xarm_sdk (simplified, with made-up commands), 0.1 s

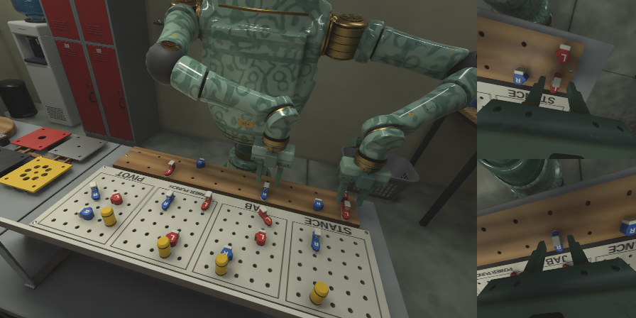R 313 115 888, -1 1 -100, 1 100 1, 42. L 314 347 886, 0 0 -100, 0 100 0, 42. Base. Camera 853 128 1326, -80 -16 -58, -25 96 8
right.set_servo_cartesian([313.3, 114.8, 888.1, 179.4, -0.4, 179.6])
right.set_gripper_position(328)
left.set_servo_cartesian([314.0, 347.3, 885.8, -179.8, -0.1, 179.8])
left.set_gripper_position(328)
base.move(0.0, 0.0, 0.0)

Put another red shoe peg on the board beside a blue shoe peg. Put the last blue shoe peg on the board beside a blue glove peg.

right.set_servo_cartesian([314.4, 114.3, 882.7, 179.3, -0.4, 179.6])
left.set_servo_cartesian([315.0, 348.2, 881.4, -179.8, -0.2, 179.8])
base.move(0.2, 0.2, 0.0)
